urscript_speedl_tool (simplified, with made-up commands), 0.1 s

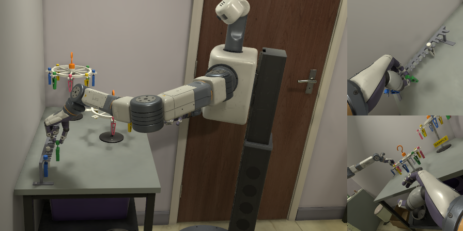R 55 675 1667, -7 20 -98, -98 -18 3, 44, tips 15 17 124, 24 76 125, 7 76 126, -10 40 66, -21 39 60. L -377 635 1285, 0 100 0, 99 0 -10, 4, tips 15 -33 124, 16 -59 125, 7 -44 67, -10 -41 59, -22 -41 54. Base. Camera 748, 3 36 93, 100 -10 0

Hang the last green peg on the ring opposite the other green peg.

right: speedl(in_tool([0.000, 0.000, 0.000, 0.00, 0.00, 0.00]), a=5)
right: rq_move(140)
right: set_thumb([0.000, 0.000, 0.000])
right: set_index([0.000, 0.000, 0.000])
right: set_middle([0.000, 0.000, 0.000])
right: set_ring([0.000, 0.000, 0.000])
right: set_little([0.000, 0.000, 0.000])
left: speedl(in_tool([0.148, 0.101, -0.044, 0.01, 0.01, -0.70]), a=5)
left: rq_move(255)
left: set_thumb([0.000, 0.000, 0.000])
left: set_index([0.000, 0.000, 0.000])
left: set_middle([0.000, 0.000, 0.000])
left: set_ring([0.000, 0.000, 0.000])
left: set_little([0.000, 0.000, 0.000])
set_base([0.000, 0.000, 0.00])
